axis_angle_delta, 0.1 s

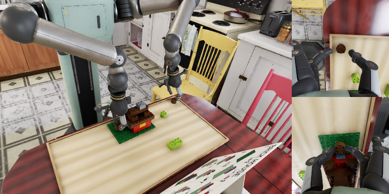R 511 -24 815, 0 -1 -100, -100 -1 0, 25, tips 0 -23 144, 23 85 142, 0 20 146, -23 84 143. L 462 339 818, 1 24 -97, 100 -3 0, 43, tips 0 31 145, 23 -101 131, 0 -29 147, -23 -103 129. Base. Camera 1050 -279 1411, -65 47 -60, 55 83 7

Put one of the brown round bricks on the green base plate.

right position: 0.0 0.0 -0.3; rotation: 0.74 0.50 0.45 0.1; gripper: 1.0; thumb: 0.0 2.3 -1.0; index: 0.0 -0.4 0.2; middle: 0.0 -3.6 -1.9; ring: 0.0 0.5 -0.4
left position: 0.0 0.0 0.0; thumb: 0.0 0.0 0.0; index: 0.0 -0.2 -0.2; middle: 0.0 0.0 0.0; ring: 0.0 0.1 0.1
base: 0.0 0.0 0.0
